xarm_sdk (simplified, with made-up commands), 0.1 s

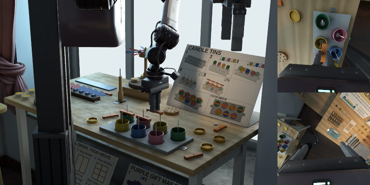R 393 -473 494, 0 0 -100, 0 -100 0, 110. L 246 140 112, 0 0 -100, -64 -77 0, 16. Base. Camera 215 -1367 665, -2 95 -31, 100 2 0
right.set_servo_cartesian([392.5, -473.2, 494.3, -179.9, 0.1, 0.0])
right.set_gripper_position(850)
left.set_servo_cartesian([246.1, 140.0, 111.8, 179.8, 0.0, -39.9])
left.set_gripper_position(121)
base.move(0.0, 0.0, 0.0)

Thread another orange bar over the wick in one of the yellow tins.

right.set_servo_cartesian([392.6, -473.2, 494.3, -179.9, 0.2, 0.0])
left.set_servo_cartesian([252.0, 140.2, 112.4, 179.7, 0.0, -39.8])
left.set_gripper_position(91)
